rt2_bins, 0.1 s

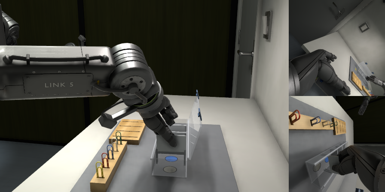R 653 -233 62, 58 3 -81, -21 97 -12, 0, tips 12 34 104, 19 48 104, 5 44 104, -9 36 47, -19 35 43. L 399 286 128, 34 -94 -8, -85 -34 41, 81, tips 13 10 103, 18 -89 104, 3 -89 105, -11 -90 102, -24 -88 86. Base. Camera 641 -791 302, -7 97 -25, 100 7 -1

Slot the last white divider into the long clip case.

0 128 128 124 128 129 128 255 130 136 122 127 124 126 128 124 125 128 128 128 129 128 129 128 128 128 128 128 128 0 128 128 128 128 128 128 128 128 128 128 128 128 128 128 128 128 128 128
